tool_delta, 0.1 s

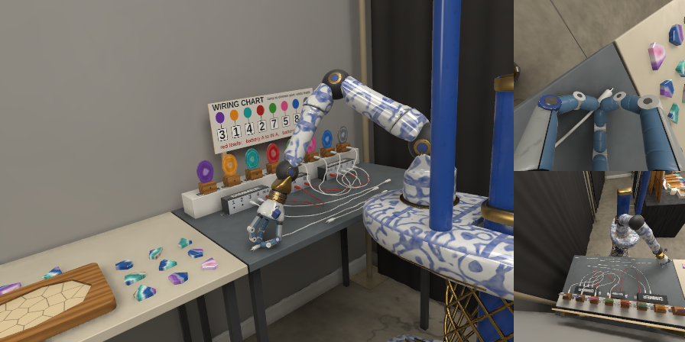R -51 519 1006, -45 83 -31, -83 -27 49, 5, tips 0 -11 132, 9 5 131, -8 6 132. Base. Camera 1347, -3 26 96, 99 11 0

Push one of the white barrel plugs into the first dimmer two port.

R506502486500500500495t500504498i498499500m505496496 B500500500
